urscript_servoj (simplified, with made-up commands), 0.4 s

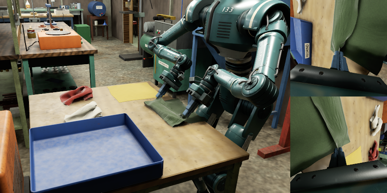R joints 39 44 -97 135 -5 -91 4, 321 -131 36, 64 0 -77, 77 1 64, 2. L joints 50 37 -107 136 1 -96 14, 310 110 44, 62 0 -78, -78 0 -62, 2. Torso joints 433. Base. Camera 873 958 518, -37 -85 -37, -92 40 2
right: servoj([0.6888, 0.7705, -1.6859, 2.3548, -0.0835, -1.5871, 0.0703])
right: rq_move(251)
left: servoj([0.8790, 0.6535, -1.8745, 2.3667, 0.0142, -1.6825, 0.2391])
left: rq_move(251)
set_torso([0.433])
set_base([0.000, 0.000, 0.0000])

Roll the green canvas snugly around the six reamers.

right: servoj([0.6760, 0.7733, -1.6908, 2.3457, -0.0843, -1.5713, 0.0777])
right: rq_move(255)
left: servoj([0.8799, 0.6551, -1.8973, 2.3477, 0.0178, -1.6531, 0.2593])
left: rq_move(255)
